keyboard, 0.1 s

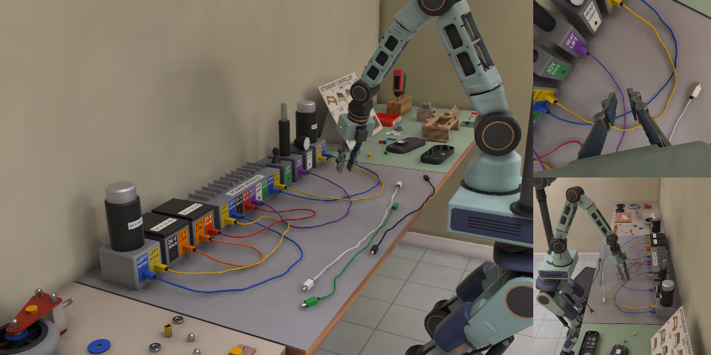R 231 569 1742, -14 92 35, 94 2 34, 25. Base. Camera 661, -1 33 95, 100 3 0

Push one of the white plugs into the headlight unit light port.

> d22 w4 e4
